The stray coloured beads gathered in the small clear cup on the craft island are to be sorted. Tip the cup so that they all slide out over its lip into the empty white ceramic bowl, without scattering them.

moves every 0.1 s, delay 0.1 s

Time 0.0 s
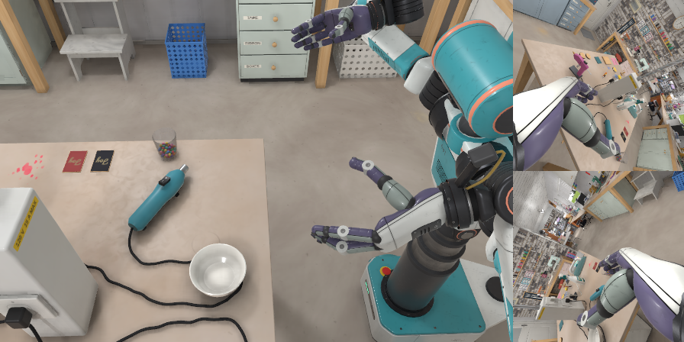C549 R532616451429505430436538567093t515490622i521603619m504605623r487605619l472601598e578649533 L530613335423517562552460575093t515510622i521397619m504395623r487394619l472399598e605659281

hold
R496500501501499500500t500504500i500497501m500496500r500496500l500498501
R488502503502499500500t500505500i500496501m500495500r500495500l500497502
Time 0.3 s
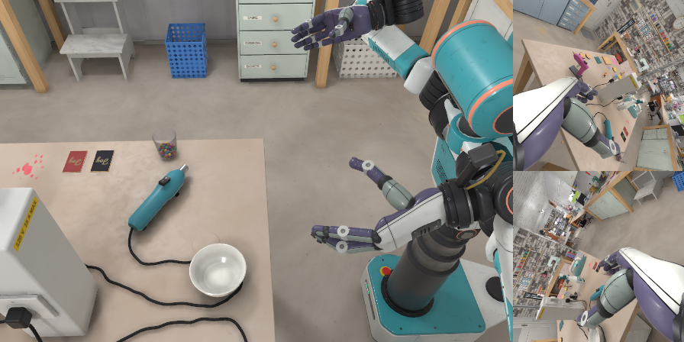C549 R531616451429505430436538567093t515490622i521603619m504605623r487605619l472601598e578649533 L530613335423517562552460575093t515510622i521397619m504395623r487394619l472399598e605659281

R476505507504497500500i500496501m500495500
R463509510506495501500t500504500m500495500r500496500
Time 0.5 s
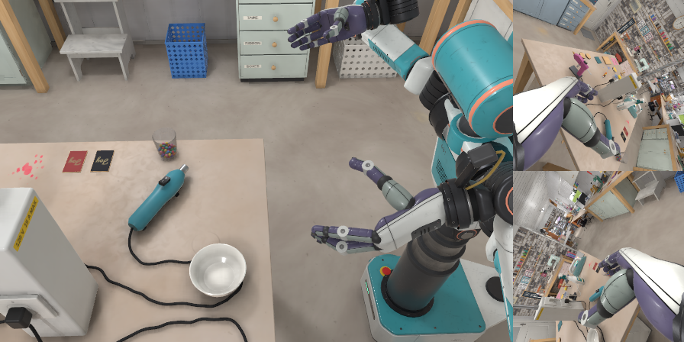C549 R526617452431508428435536567090t515495622i521600620m504600623r488601620l472599600e579652534 L529613335423517562552460575093t515510622i521397619m504395623r487394619l472399598e605659281

R454513513507494501500t500504500m500496500r500496500l500497501
R451517513508494501500
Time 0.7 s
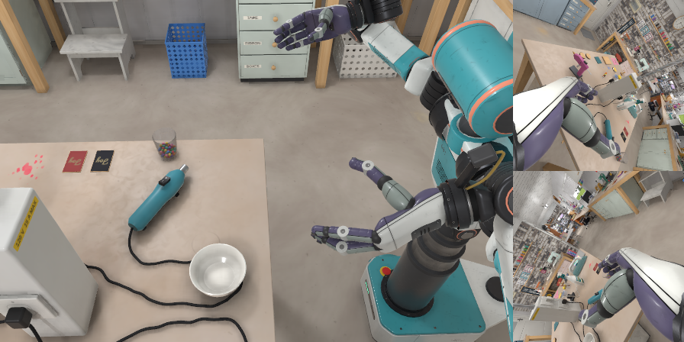C549 R519619454433510426432533566087t515496622i521599620m504598623r488599620l472598600e579654535 L529613335423517562552460575093t515510622i521397619m504395623r487394619l472399598e605659281

R451520513508494501500i500499501r500499500e505515504 L501499500
R452522512508493502500t500502500i500496501l500501500e503513502
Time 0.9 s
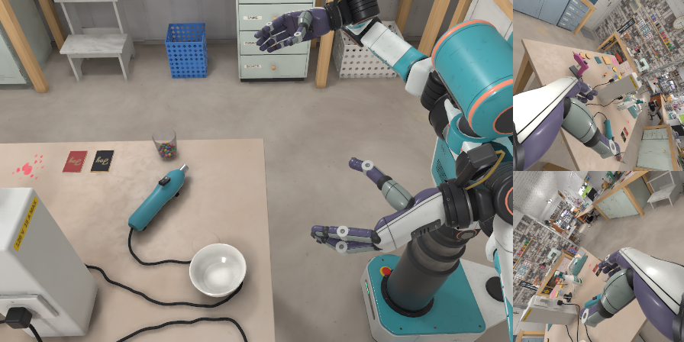C549 R508623456437515424429529564085t515498622i521599620m504597623r488597620l472596601e580658536 L529613335423517562552460575093t515510622i521397619m504395623r487394619l472399598e605659281

R453524512508493502500t500501500i500497501l500500501e500511500
R453527511508494501500t500499500e494513497
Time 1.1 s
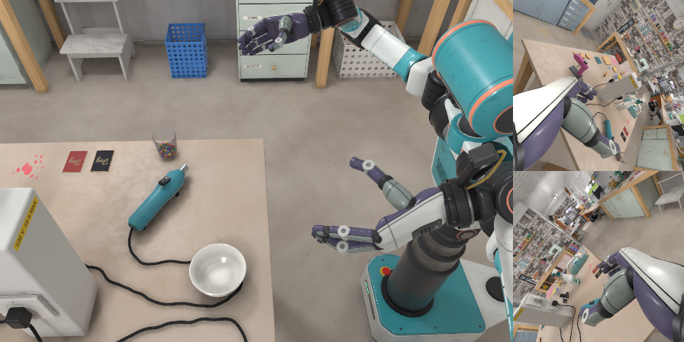C549 R498629459441518421425524562083t515499622i521596621m504597623r488597620l471597601e581661537 L530613335423517562552460575093t515510622i521397619m504395623r487394619l472399598e605659281

R455528509508494501500t500499500e490512494
R456530508508494501500e489511493
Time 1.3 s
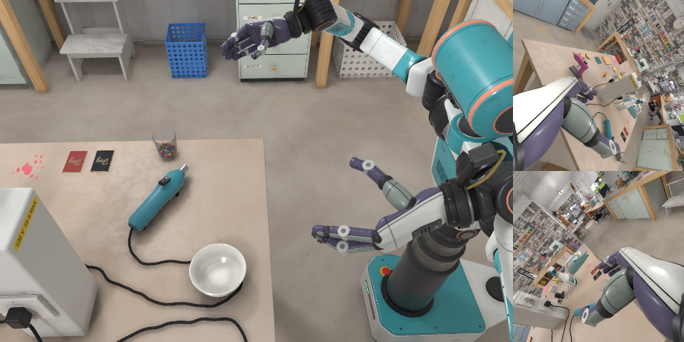C549 R485636461446524420421518559083t515499622i521596621m504597623r488597620l472596602e579665535 L530613335423517562552460575093t515510622i521397619m504395623r487394619l472399598e604659281

R457531508508494501500
R457532507508494501500
